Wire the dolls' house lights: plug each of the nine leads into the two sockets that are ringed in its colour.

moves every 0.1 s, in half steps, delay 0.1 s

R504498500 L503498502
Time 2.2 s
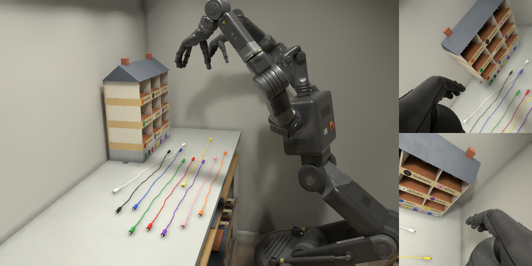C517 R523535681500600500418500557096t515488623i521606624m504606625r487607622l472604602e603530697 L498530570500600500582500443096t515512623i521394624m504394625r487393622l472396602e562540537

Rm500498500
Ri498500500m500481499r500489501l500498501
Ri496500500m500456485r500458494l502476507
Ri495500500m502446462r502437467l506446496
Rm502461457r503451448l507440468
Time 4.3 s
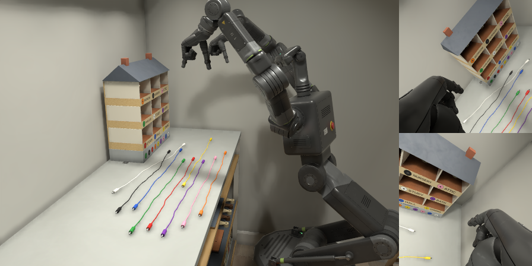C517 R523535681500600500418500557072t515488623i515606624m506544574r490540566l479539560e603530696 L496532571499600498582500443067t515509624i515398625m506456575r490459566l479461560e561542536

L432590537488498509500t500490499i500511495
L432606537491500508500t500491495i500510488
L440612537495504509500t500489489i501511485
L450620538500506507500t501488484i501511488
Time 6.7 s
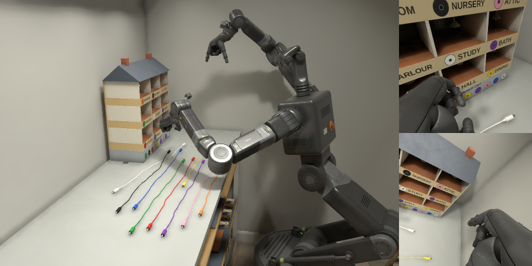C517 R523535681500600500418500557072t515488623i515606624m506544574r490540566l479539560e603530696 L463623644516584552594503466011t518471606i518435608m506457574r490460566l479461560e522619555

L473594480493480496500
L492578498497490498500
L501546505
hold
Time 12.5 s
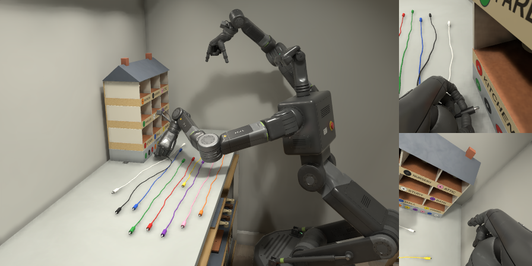C517 R523535681500600500418500557072t515488623i515606624m506544574r490540566l479539560e603530696 L449643633456586524519483597000t518464606i519444608m507454562r490456555l478458550e513615580

L502498501t501488493i503513492
L496498502499500497500m500500501
L490498506499500495500l500501501
L486496508499500495500
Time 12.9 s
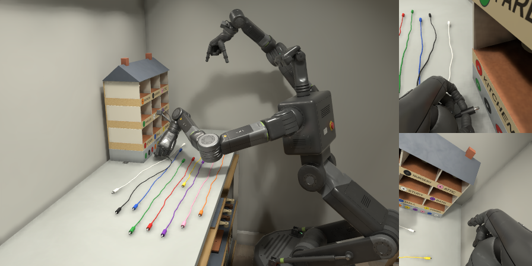C517 R523535681500600500418500557072t515488623i515606624m506544574r490540566l479539560e603530696 L448644633457587524519483597000t518464606i519444608m507454562r490456555l478457549e512615581

L487498506r500500501
L488496505
L487496502
L492496502
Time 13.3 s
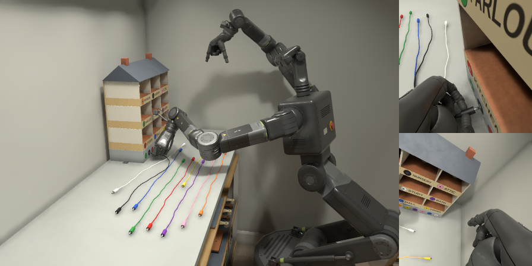C517 R523535681500600500418500557072t515488623i515606624m506544574r490540566l479539560e603530696 L445644634459588523519483597000t518464606i519444608m507454562r490456556l477458550e512614584

Lt502487493
Lt503484491i504515490
L499498502t503481489i504518488
Lt504479486i505520485
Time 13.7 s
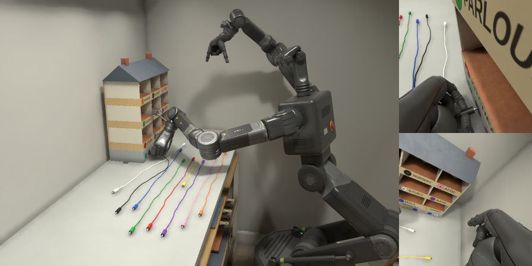C517 R523535681500600500418500557072t515488623i515606624m506544574r490540566l479539560e603530696 L445644634458588523519483597000t517464606i519444608m507454562r490456556l477458550e512614584

L499496502t505475483i506523482
L498494503501498505500t505474481i506524480
L495490504502494508500
L493490508503492511500l501500500
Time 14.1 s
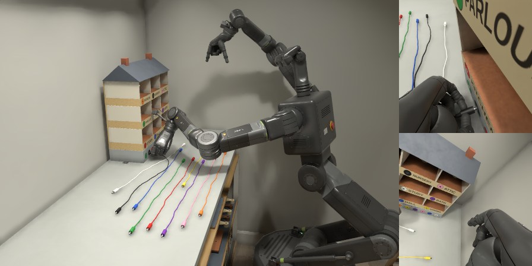C517 R523536681500600500418500557072t515488623i515606624m506544574r490540566l479539560e603530696 L444643634456587523517483597000t517463606i518443608m507454562r490456556l477458550e512614584

L491490508503492511500i506525480
L488490509
L483490509501496503500
L483490509
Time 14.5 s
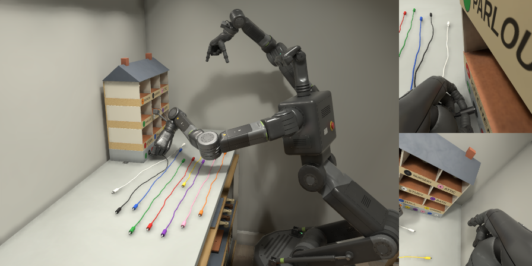C517 R523535681500600500418500557072t515488623i515606624m506544574r490540566l479539560e603530696 L443643635452585522514483598000t517463605i518443609m507454562r490456556l478458550e512614586

L486492508
hold
hold
hold
L498494503t504483489i504519487
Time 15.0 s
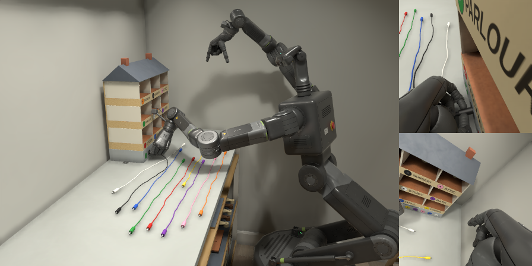C517 R523535681500600500418500557072t515488623i515606624m506544574r490540566l479539560e603530696 L442643635452585521513483598000t515462605i518442609m507454562r490456556l478458550e512614587

L504496500500500500500t501496498i501506498
L504498500t500501500i500499500
L506494501t500501500
L514480499t500502500i500498500
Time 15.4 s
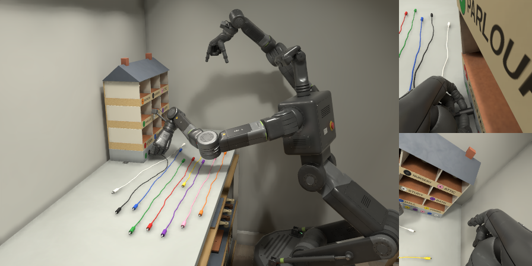C517 R522536682500600500418500557072t515488623i515606624m506544574r490540566l479539560e603530696 L442643635452585521513483598001t515464605i518440609m507454562r490456556l478458550e511614587

L526462494499504502500t500503500i500498500
L538452494498522503500t500507501i499494499m500501503r500501502l500501501e500484456
L548454497496540502500t501506501m500502507r500503504l501502505
L550462501495554501500t502504501i499497499m500502507r500504505l500501504
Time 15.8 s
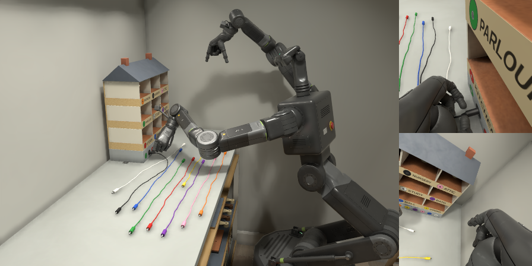C517 R523535682500600500418500557072t515488623i515606624m506544574r490540566l479539560e603530696 L449635634454585527526484595009t515470606i517435608m507456566r490458558l478459552e512612579

L550466506494558503500i500500499m500501507r500501506l501502504
L550470510495560504500m500500505r500500504l501501504
L553470512495560504500t501501500r500499503l501501504
L561470519495558504500m500500502r500500502l500500502e517482443
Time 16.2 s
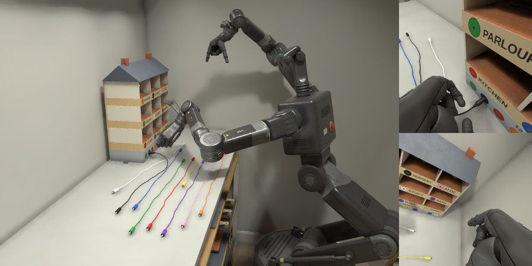C517 R523535681500600500418500557072t515488623i515606624m506544574r490540566l479539560e603530696 L458630636463585538558488581010t517471606i517435608m507457573r490460563l479461557e515610566

L573470526494560506500r500500502l500500502
L589472538494558506500
L602474547496558507500
L610476554497554505500
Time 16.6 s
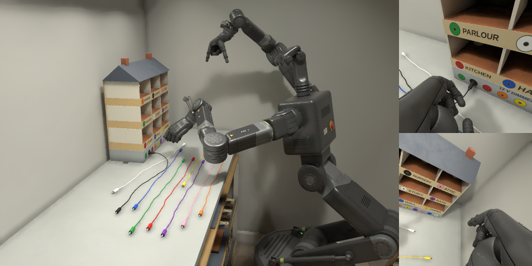C517 R523535681500600500418500557072t515488623i515606624m506544574r490540566l479539560e603530696 L473625642477585547586494551011t517471606i517435608m507457574r490459566l478461560e517608558

L611478555497550505500e497494501
L605478554499546506500
L590480547499540506500
L559486529498526503500
